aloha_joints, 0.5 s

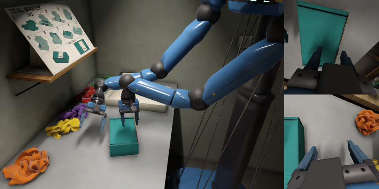R joints 6 34 51 42 -69 -105, 705 -143 913, 36 59 -72, 93 -15 34, 92. L joints -36 33 69 1 -103 -63, 515 -102 936, -4 1 -100, -99 16 4, 57. Torso joints 756. Base. Camera 703 695 1548, -26 -84 -48, -96 29 1
[-0.623, 0.569, 1.196, 0.018, -1.799, -1.102, 0.60, 0.109, 0.595, 0.887, 0.736, -1.203, -1.826, 0.98, 0.756, 0.000, 0.000, 0.000]

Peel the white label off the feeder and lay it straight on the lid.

[-0.590, 0.506, 1.417, 0.003, -1.826, -0.825, 0.46, 0.223, 0.465, 1.273, 0.743, -1.375, -1.625, 0.95, 0.756, 0.000, 0.000, 0.000]
